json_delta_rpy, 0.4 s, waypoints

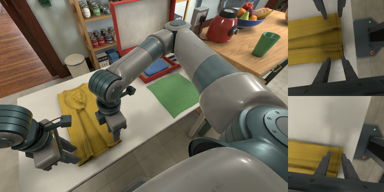R 373 -64 49, 0 11 -99, -100 -3 0, 37. L 379 90 50, 0 -12 -99, -100 -3 0, 37. Base. Camera 120 -43 547, 54 -36 -76, -55 -83 0

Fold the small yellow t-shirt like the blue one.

{"right": {"position": {"x": 0.6, "y": 3.4, "z": -14.3}, "rotation": {"roll": 0.1, "pitch": 0.2, "yaw": -1.0}}, "left": {"position": {"x": -7.2, "y": -7.7, "z": -14.7}, "rotation": {"roll": -0.2, "pitch": 0.1, "yaw": -1.3}}, "base": {"forward": 0.0, "left": -0.1, "turn_left": 0.0}}
